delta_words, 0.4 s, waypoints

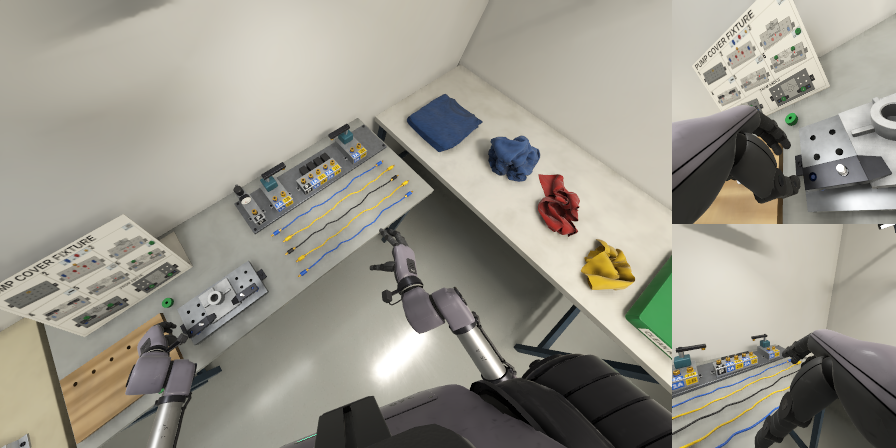R 133 675 176, -48 75 45, 32 -33 89, 96, tips 15 -12 123, 26 105 124, 5 106 125, -16 106 122, -40 102 103. L -526 820 -70, 0 100 1, 84 1 -54, 39, tips 15 -20 124, 23 -74 126, 5 -74 126, -11 -40 66, -27 -38 59. Base. Camera 1765, 0 93 36, 100 0 0

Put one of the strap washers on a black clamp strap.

R right 0 tipaway 0 L left 94 down 23 near 64 ccw 10 tipleft 1t500500500i500500500m500500500r500500499l500500500
